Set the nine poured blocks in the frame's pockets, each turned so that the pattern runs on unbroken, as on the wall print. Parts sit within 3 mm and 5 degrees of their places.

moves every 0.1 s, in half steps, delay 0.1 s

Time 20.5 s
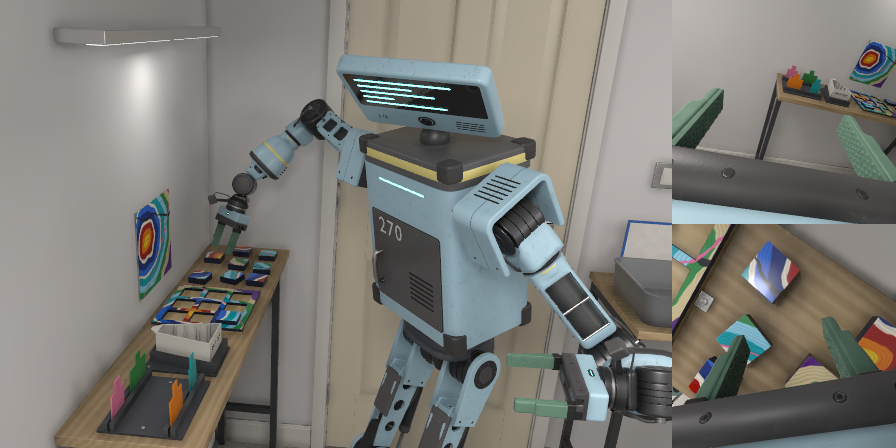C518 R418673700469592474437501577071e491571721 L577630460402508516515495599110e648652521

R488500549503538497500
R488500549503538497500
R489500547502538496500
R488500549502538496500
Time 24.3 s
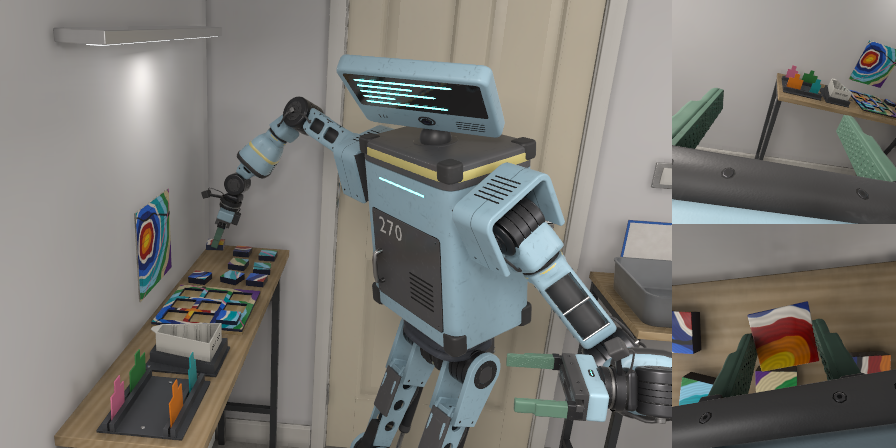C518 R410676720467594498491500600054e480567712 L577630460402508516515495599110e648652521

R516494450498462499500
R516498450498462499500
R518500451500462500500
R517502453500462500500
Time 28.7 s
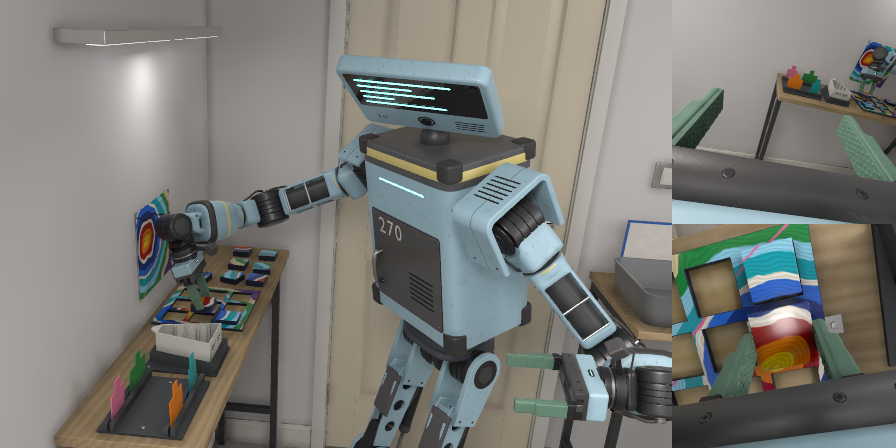C518 R422678616533594497492500400054e459629672 L577630460402508516515495599110e648652521

R494516504
R488532504497500501500
R490536502
R497528501
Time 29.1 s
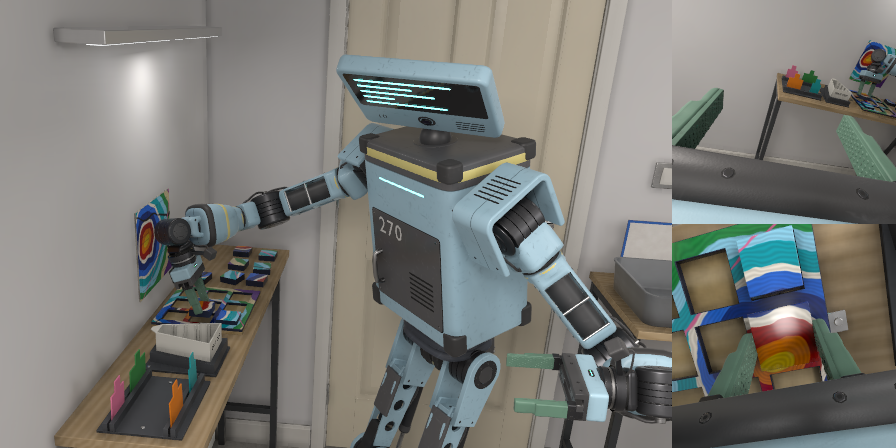C518 R421683617533594496492499400054e459630671 L577630460402508516515495599110e648652521

R500522500
R500516500500500500510
R500510500500500500507
hold
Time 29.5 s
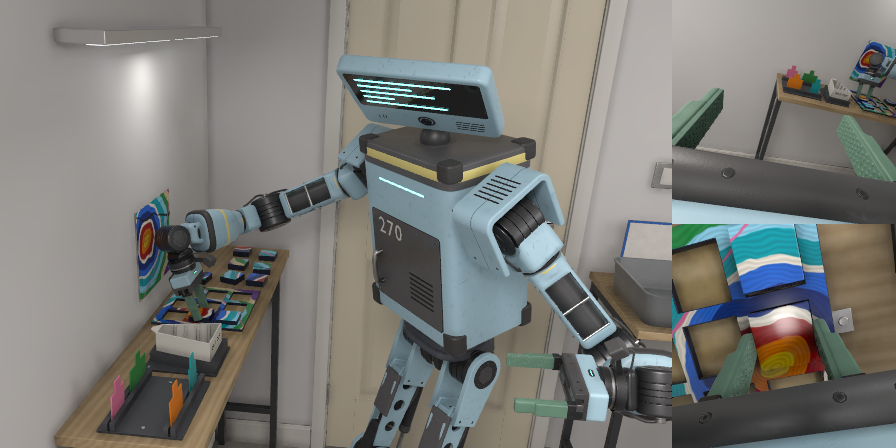C518 R421687617533594496492499400061e460631670 L577630460402508516515495599110e648652521

hold
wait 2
R500480500
R501460503
R505452515499502502500
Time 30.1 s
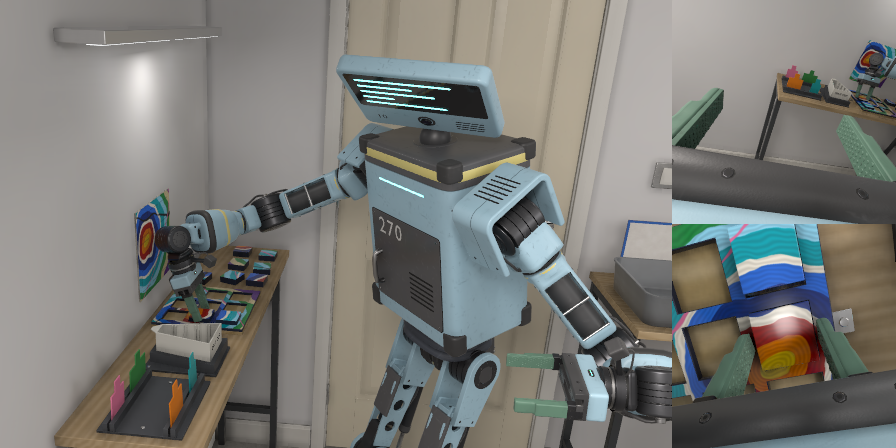C518 R421686617533594496492499400061e460631670 L577630460402508516515495599110e648652521

R512460533500502504510
R519470558501502507500
R527478576502502510500
R532486591502502512500
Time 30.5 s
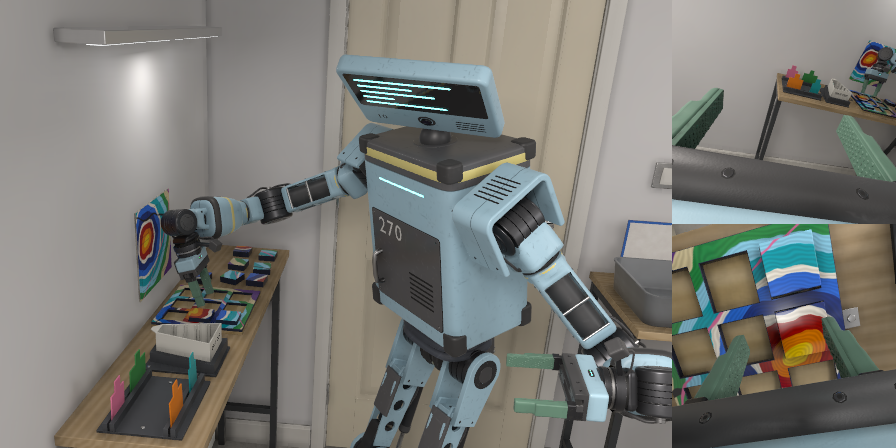C518 R423677623529596496491499400071e462628680 L577630460402508516515495599110e648652521

R534492596502502512500
R535498599502504512500
R536500597501504513500
R535500599503504514500
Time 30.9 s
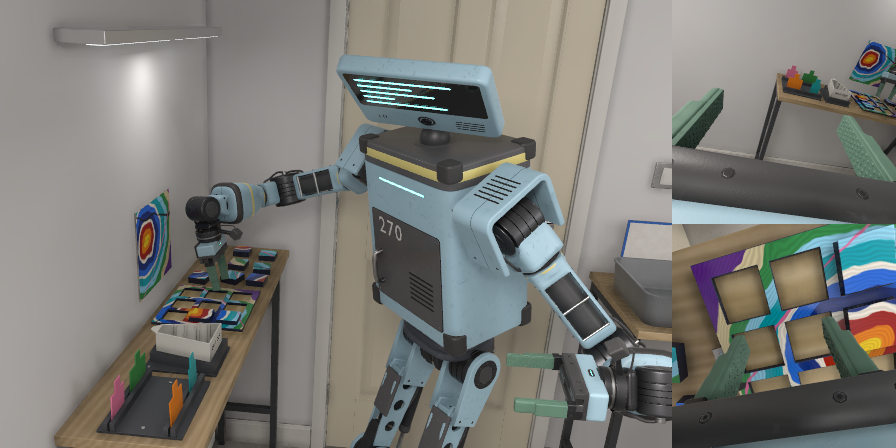C518 R430675644520598497489499401071e471620702 L577630460402508516515495599110e648652521

R535502599503502514500
R535506599502502512500
R533510598502504512500
R531516593503504514500e537382520
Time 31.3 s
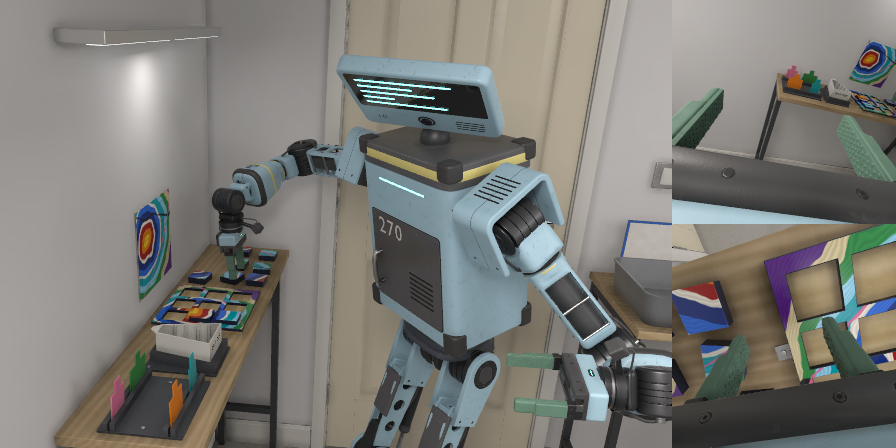C518 R438676665510599498487500401071e482597719 L577630460402508516515495599110e648652521

R528520583502502512500e530414510
R521522565501502509500
R516522545501502507500
R510514524
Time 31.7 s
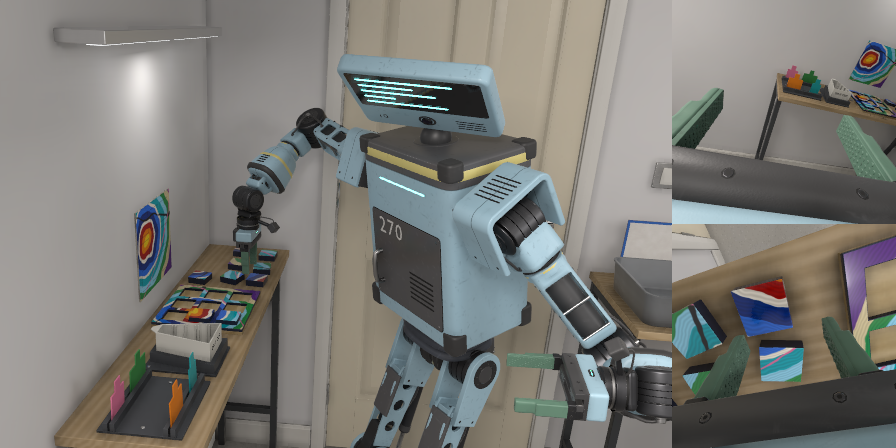C518 R444680682501600499485500401071e488577721 L577630460402508516515495599110e648652521

hold
hold
hold
hold
R507516499
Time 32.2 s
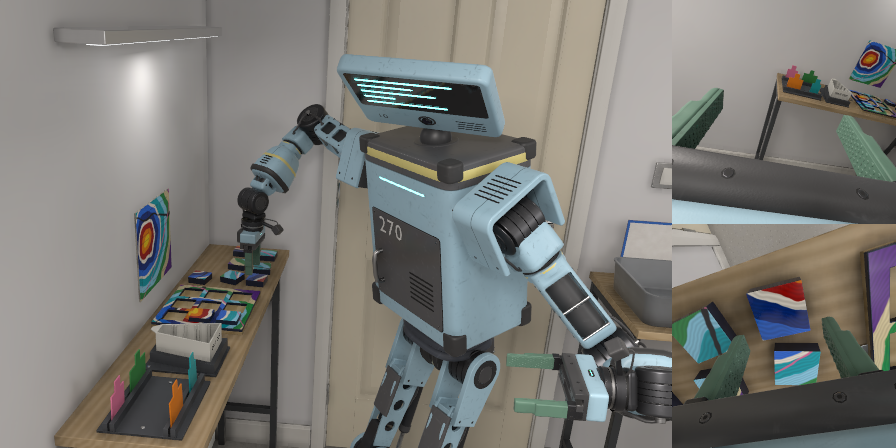C518 R445682685500600500485500401071e489575721 L577630460402508516515495599110e648652521

R513532499
R516538498
R512530498
R507520499
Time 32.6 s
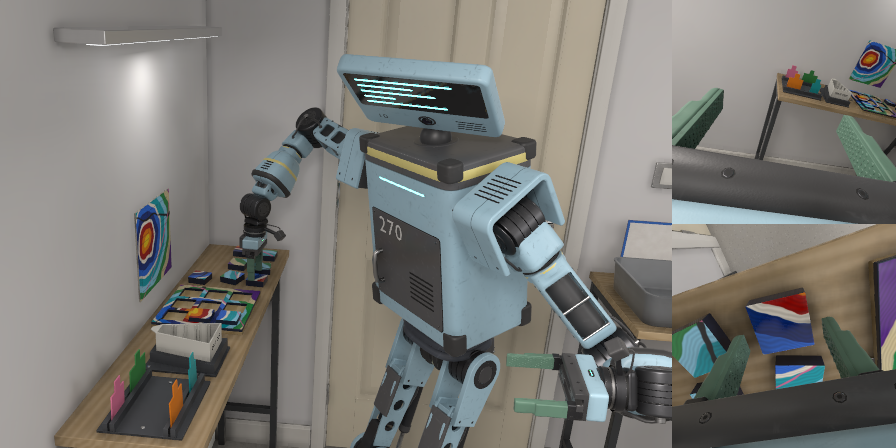C518 R448688685500600500485500401071e488579721 L577630460402508516515495599110e648652521

R503514499
hold
hold
R502500501500498500473
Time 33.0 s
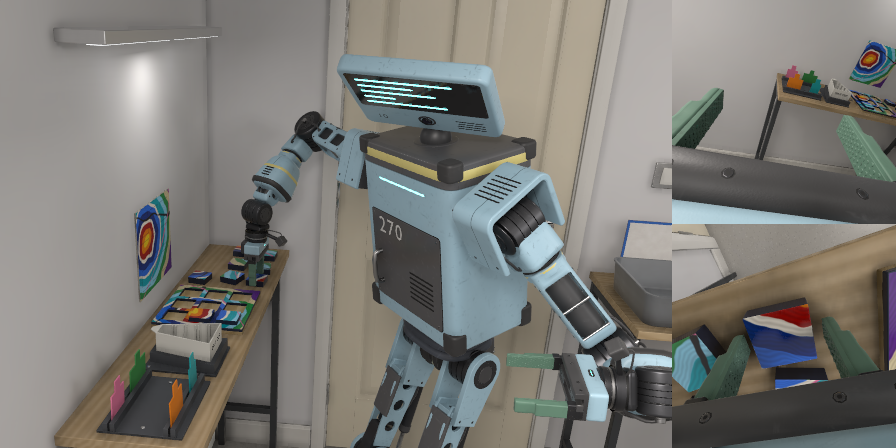C518 R448691684500600500485500401071e487581721 L577630460402508516515495599110e648652521

hold
R500500500
hold
hold
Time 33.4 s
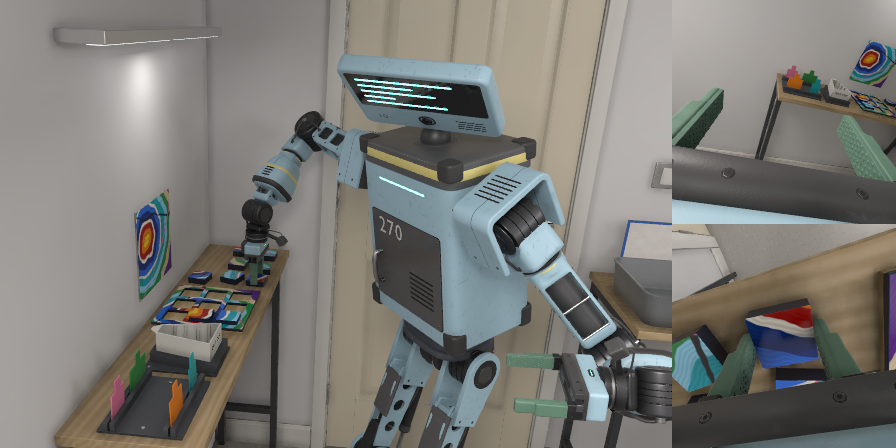C518 R448691685500600500486500401054e487580721 L577630460402508516515495599110e648652521

hold
R500480500
R499458497500502500500
R495448491500508500500
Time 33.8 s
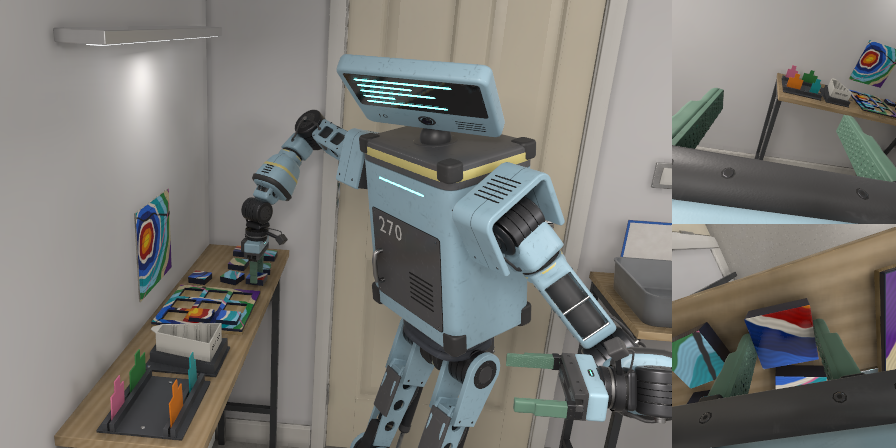C518 R448688685500600500485500401054e488579721 L577630460402508516515495599110e648652521

R491450479500516500500
R483458469500526500500
R477470460500534500500
R476482458500536500500
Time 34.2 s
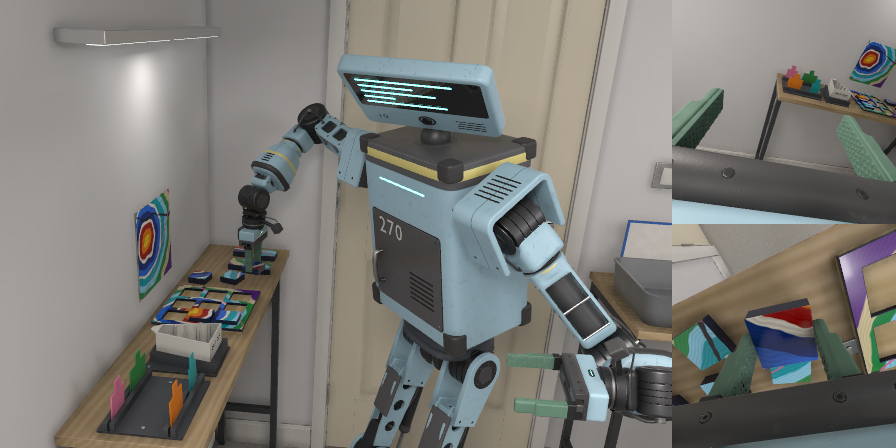C518 R446678680500600500471500404054e489574721 L577630460402508516515495599110e648652521

R478490459500536500500
R478496459500536500500
R477498456500536500500
R477500456500536500500
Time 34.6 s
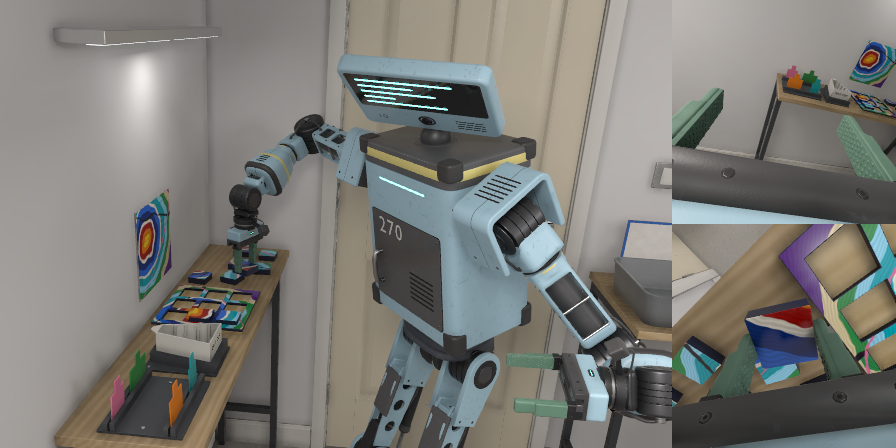C518 R441676670500600500446500416054e486583721 L577630460402508516515495599110e648652521

R476500458500536500500
R478502459500536500500
R478500459500536500500
R477500456500536500500
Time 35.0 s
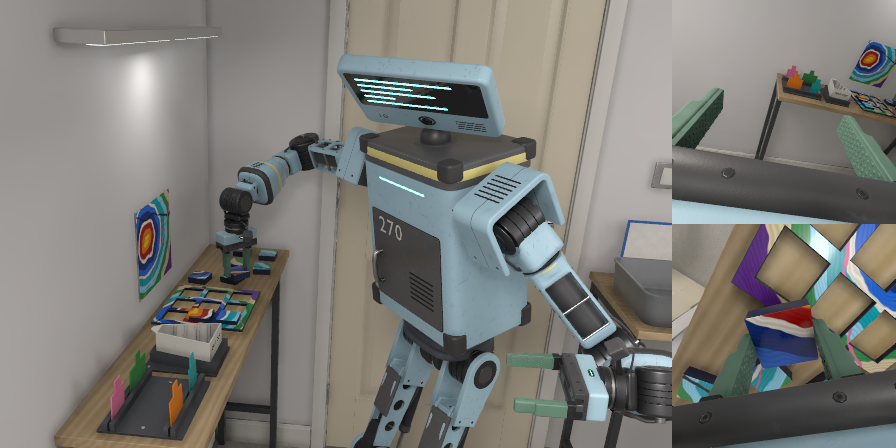C518 R436676661500600500426500433054e483596719 L577630460402508516515495599110e648652521

R477500456499536502500
R478500459499536502500
R478500459500536500500
R479502457500536500500
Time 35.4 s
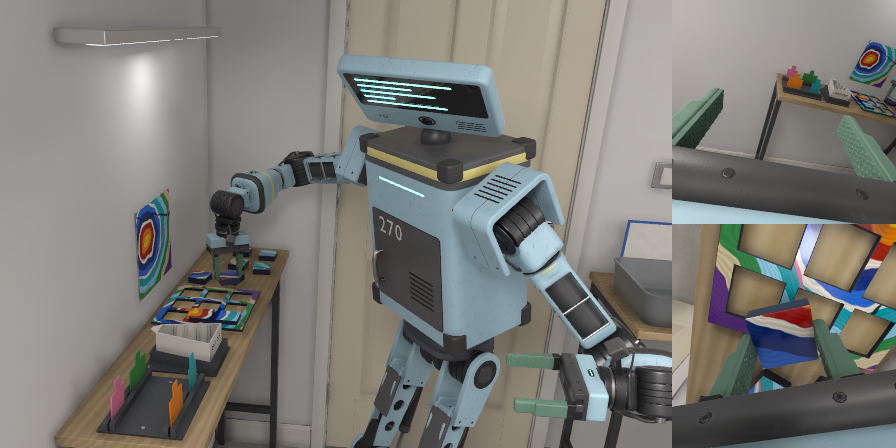C518 R431676652500600500410500456054e479609714 L577630460402508516515495599110e648652521

R477502456500536500500
R476502458502536501500
R478504459502536501500
R478508459500536500500
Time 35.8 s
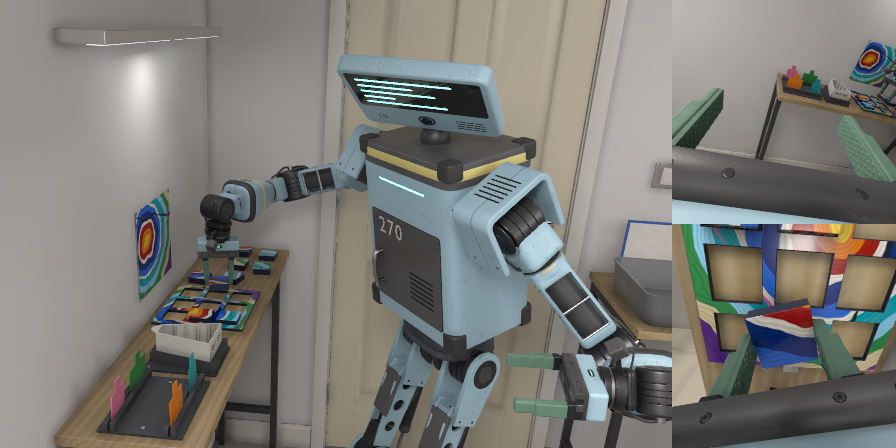C518 R426676643500600500402500482054e474619705 L577630460402508516515495599110e648652521

R480510459500534500500
R484512465500528500500
R487510475499520502500
R492506488499510502500
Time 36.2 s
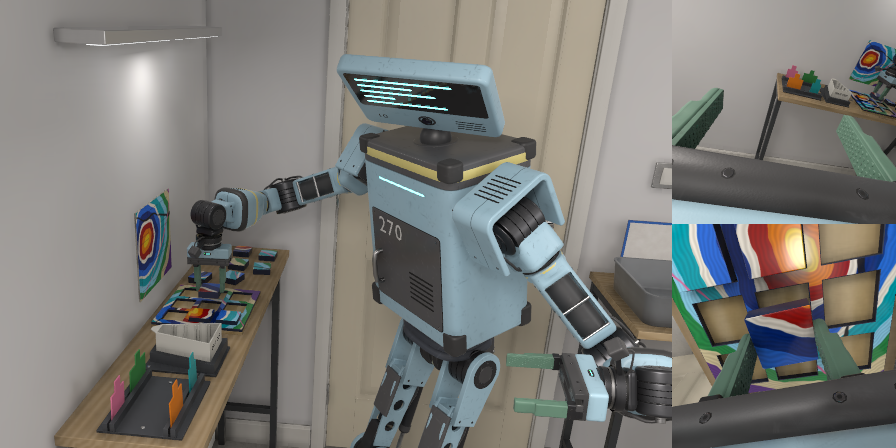C518 R422678635500600500400500505054e470626696 L577630460402508516515495599110e648652521

hold
hold
R502518501500502500500
R502536501
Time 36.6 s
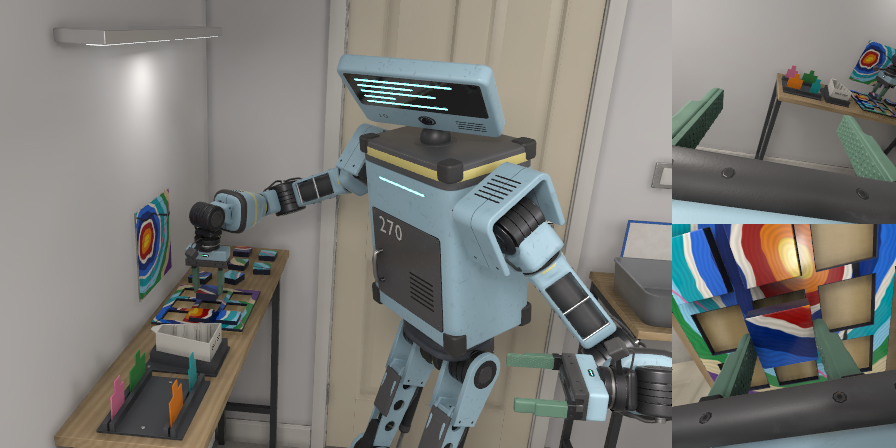C518 R422679634499600500400499508054e470627695 L577630460402508516515495599110e648652521

R502538501
R499528502
R500522500
R500516500500500500510
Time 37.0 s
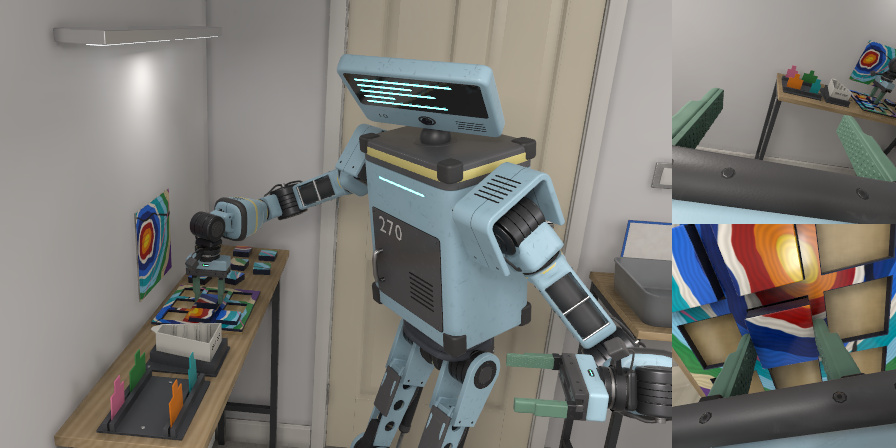C518 R422686635500600500400500508054e471630694 L577630460402508516515495599110e648652521

R500510500500500500507
hold
hold
hold
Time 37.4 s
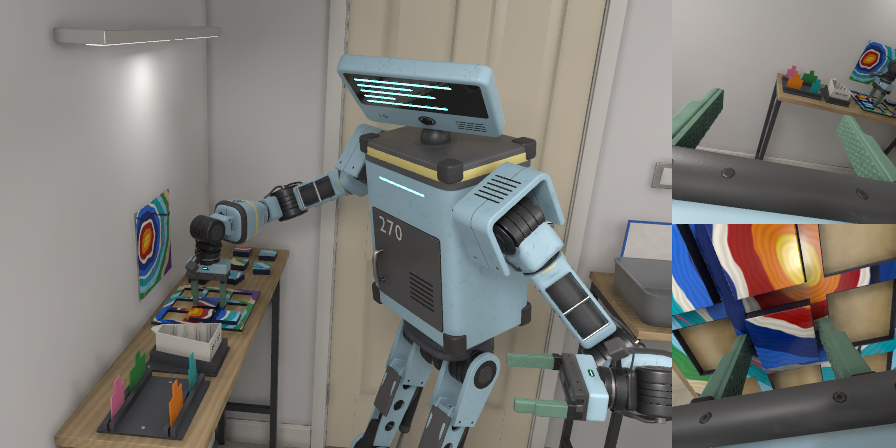C518 R422688634500600500400500508064e471631694 L577630460402508516515495599110e648652521

hold
hold
hold
R500480500
R502460501
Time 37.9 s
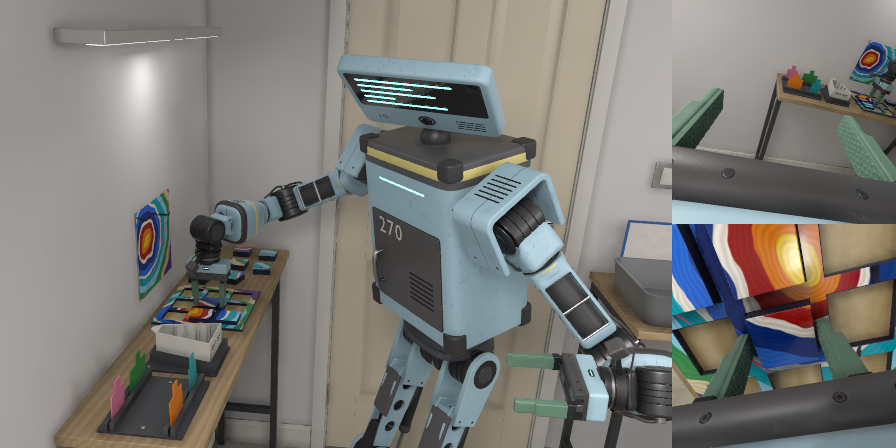C518 R422688635500600500400500508061e471631694 L577630460402508516515495599110e648652521

R503452508498506499500e497474518
R508456518496512500510
R512466533493518501500
R519476543493522501500
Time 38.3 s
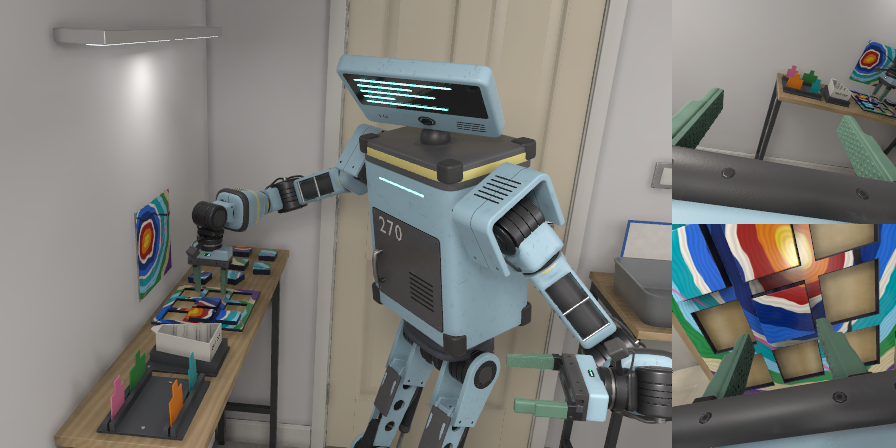C518 R423678637499600498401499514067e471626698 L577630460402508516515495599110e648652521

R520484547496526500500
R520488545498526499500
R520494545498526499500
R519498543500524500500
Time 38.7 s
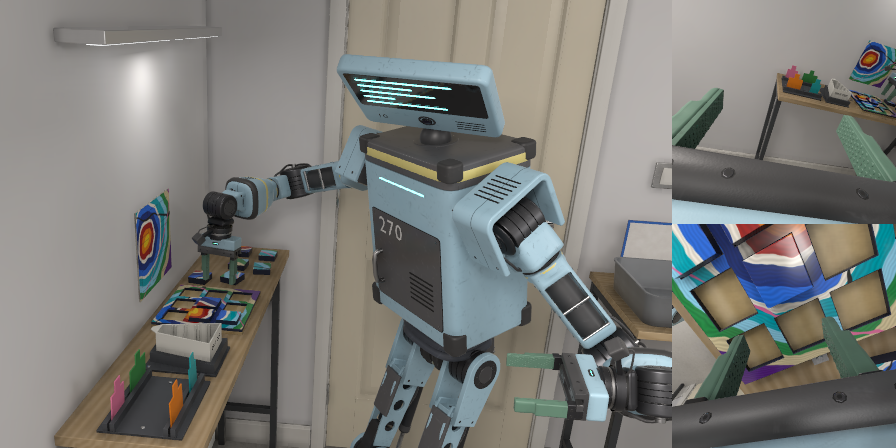C518 R427675647498600495405500532071e477618708 L577630460402508516515495599110e648652521

R514500534503520499500
R512502524501514498500
R507500514500510500500e513504510
R508500512500508500500e524546504
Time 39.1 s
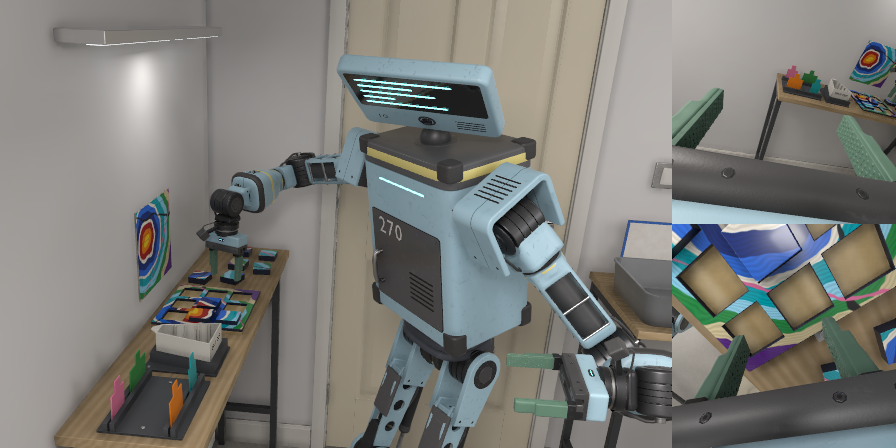C518 R430675654498600495411500545071e480610714 L577630460402508516515495599110e648652521

R512502524501512498500e540576502
R514500538501520498500e556586501
R520502547500526500500e564588496
R521502548499526502500e565580494
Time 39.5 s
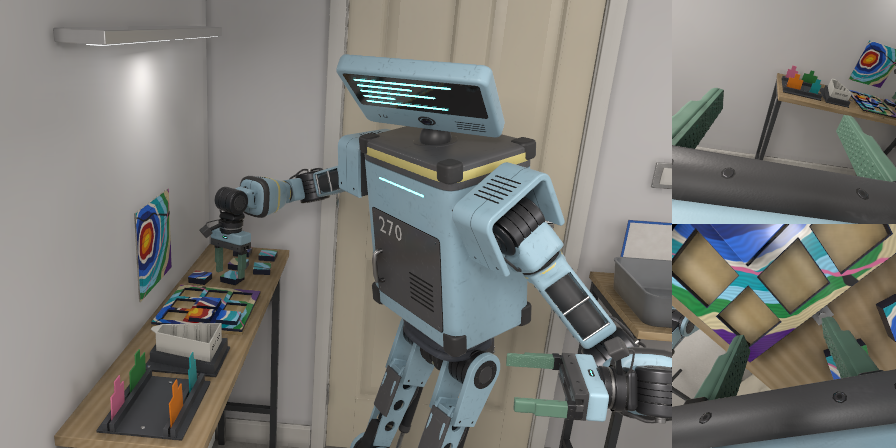C518 R433675659498600495416501555071e488623715 L577630460402508516515495599110e648652521

R520500547498526504500e562568491
R520500545496526505500e562556491
R518498544492526508500e563544494
R518502544492526510500e564536496
